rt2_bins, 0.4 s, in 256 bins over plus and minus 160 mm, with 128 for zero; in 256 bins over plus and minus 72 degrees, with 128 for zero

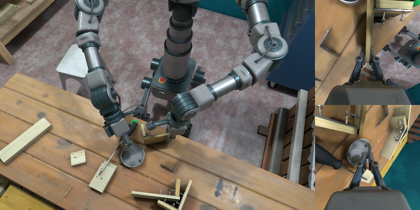R 729 26 804, 37 54 -76, 50 57 65, 4. L 625 134 777, 9 -15 -99, -85 -53 0, 8. Base. Camera 962 191 1574, -49 -15 -86, -33 94 2

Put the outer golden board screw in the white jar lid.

0 133 130 109 128 128 128 254 128 128 128 128 128 128 255 128 128 128
